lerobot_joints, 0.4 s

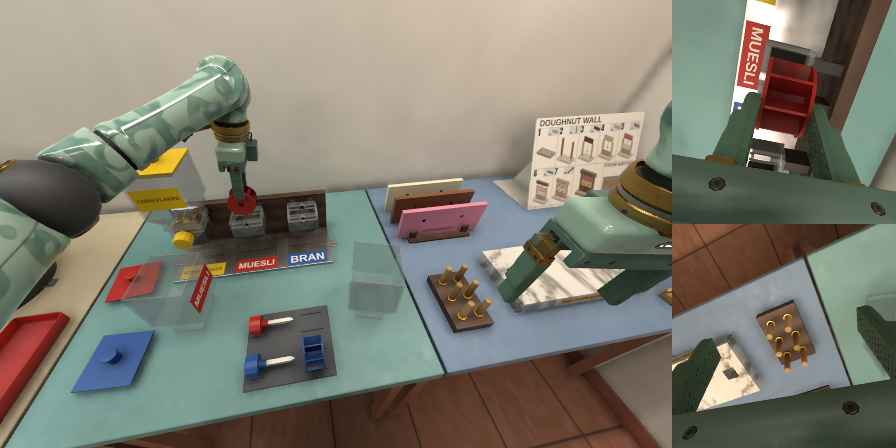R joints 122 67 -85 136 -110 126 -152, 335 -258 1062, 0 0 -100, 0 100 0, 110. L joints 98 23 -73 58 127 -139 7, 628 234 996, -3 13 -99, 98 19 0, 38. Torso joints 268. Base. Camera 178 2 1309, 73 2 -68, 3 -100 0
{"right_j1.pos": 122.0, "right_j2.pos": 66.8, "right_j3.pos": -84.7, "right_j4.pos": 136.3, "right_j5.pos": -109.9, "right_j6.pos": 125.8, "right_j7.pos": -152.1, "right_grip.pos": 100, "left_j1.pos": 98.3, "left_j2.pos": 23.1, "left_j3.pos": -72.7, "left_j4.pos": 58.3, "left_j5.pos": 126.9, "left_j6.pos": -139.1, "left_j7.pos": 6.5, "left_grip.pos": 34, "t1.pos": 268.5, "forward.pos": 0.0, "left.pos": 0.0, "turn_left.pos": 0.0}

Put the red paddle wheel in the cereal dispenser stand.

{"right_j1.pos": 122.0, "right_j2.pos": 66.8, "right_j3.pos": -84.7, "right_j4.pos": 136.3, "right_j5.pos": -109.9, "right_j6.pos": 125.8, "right_j7.pos": -152.1, "right_grip.pos": 100, "left_j1.pos": 96.7, "left_j2.pos": 23.3, "left_j3.pos": -72.0, "left_j4.pos": 58.7, "left_j5.pos": 124.9, "left_j6.pos": -137.5, "left_j7.pos": 5.5, "left_grip.pos": 29, "t1.pos": 268.5, "forward.pos": 0.2, "left.pos": -0.2, "turn_left.pos": 0.0}
